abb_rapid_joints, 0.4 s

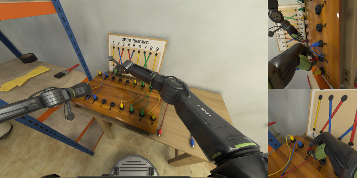R joints 79 -7 -84 40 60 -36 72, 682 164 95, 7 61 -79, 100 -6 4, 1, tips 11 35 123, 22 58 125, 7 45 63, -10 43 56, -22 41 51. L joints 77 79 -91 127 32 -42 -1, 489 310 94, 60 41 -69, -54 84 3, 2, tips 18 -35 124, 18 -59 125, 7 -45 63, -10 -43 56, -22 -42 50. Torso joints 414. Base. Head 0 46. Camera 103 2 524, 70 0 -72, 0 -100 0
T_ROB_R: MoveAbsJ [79.5,-6.9,-83.6,40.2,60.5,-36.1,71.7], vmax, fine, tool0;
T_ROB_R: g_MoveTo 0.9;
T_ROB_R: Set_thumb [10.9,35.4,123.2];
T_ROB_R: Set_index [21.7,57.5,124.9];
T_ROB_R: Set_middle [6.5,45.0,62.5];
T_ROB_R: Set_ring [-9.8,42.7,55.9];
T_ROB_R: Set_little [-22.0,41.4,51.0];
T_ROB_L: MoveAbsJ [76.9,79.0,-90.7,127.1,32.5,-41.5,-0.6], vmax, fine, tool0;
T_ROB_L: g_MoveTo 2.1;
T_ROB_L: Set_thumb [17.8,-34.8,123.5];
T_ROB_L: Set_index [18.4,-59.0,124.8];
T_ROB_L: Set_middle [6.6,-44.8,62.8];
T_ROB_L: Set_ring [-9.9,-43.1,56.0];
T_ROB_L: Set_little [-21.9,-41.9,50.4];
Set_torso [414.2];
Set_base [0.0,0.0,0.0];
Set_head [0.0,45.9];

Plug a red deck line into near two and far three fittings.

T_ROB_R: MoveAbsJ [79.7,0.8,-84.7,50.5,59.5,-34.6,77.3], vmax, fine, tool0;
T_ROB_R: g_MoveTo 0.0;
T_ROB_R: Set_thumb [19.3,44.2,121.1];
T_ROB_R: Set_index [16.7,50.2,121.8];
T_ROB_R: Set_middle [6.5,44.7,63.2];
T_ROB_R: Set_ring [-10.0,42.2,56.2];
T_ROB_R: Set_little [-21.3,40.6,51.7];
T_ROB_L: MoveAbsJ [76.9,79.1,-90.9,127.0,32.7,-41.5,-0.7], vmax, fine, tool0;
T_ROB_L: g_MoveTo 0.0;
T_ROB_L: Set_thumb [23.8,-54.8,115.5];
T_ROB_L: Set_index [19.8,-37.9,115.6];
T_ROB_L: Set_middle [6.5,-44.1,63.5];
T_ROB_L: Set_ring [-10.0,-43.2,55.6];
T_ROB_L: Set_little [-21.3,-41.1,51.1];
Set_torso [413.3];
